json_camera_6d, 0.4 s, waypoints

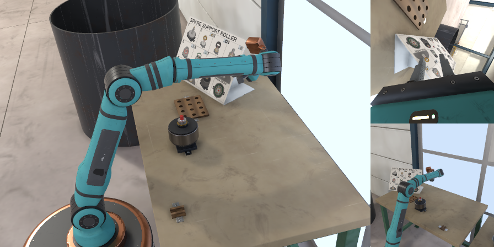R 194 -219 1762, -54 2 84, -69 -60 -42, 36. Base. Camera 1063, -10 -80 -59
{"arm": {"position": [0.194, -0.219, 1.762], "rotation": [-0.493, 0.803, -0.335, -0.685, -0.596, -0.419], "gripper": 0.036}, "base": [0.000, 0.000, 0.000]}

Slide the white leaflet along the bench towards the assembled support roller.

{"arm": {"position": [0.244, -0.252, 1.805], "rotation": [-0.269, 0.962, 0.042, -0.743, -0.180, -0.645], "gripper": 0.036}, "base": [0.000, 0.000, 0.000]}
